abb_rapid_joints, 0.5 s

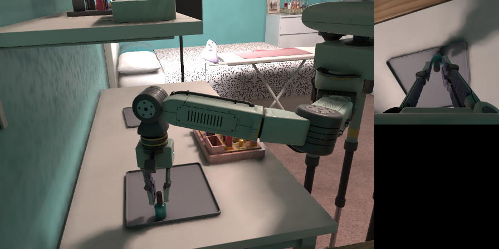R joints -34 98 83 76 -97 -98 81, 824 -47 874, 0 0 -100, 83 -56 0, 23. Torso joints 588. Base. Camera 1073 562 1344, -45 -80 -39, -86 50 -4
MoveAbsJ [-34.1,98.4,83.3,76.1,-96.7,-98.3,81.1], vmax, fine, tool0;
g_MoveTo 23.0;
Set_torso [587.9];
Set_base [0.0,0.0,0.0];

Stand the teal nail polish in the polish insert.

g_MoveTo 7.1;
Set_base [-0.1,-0.2,0.0];
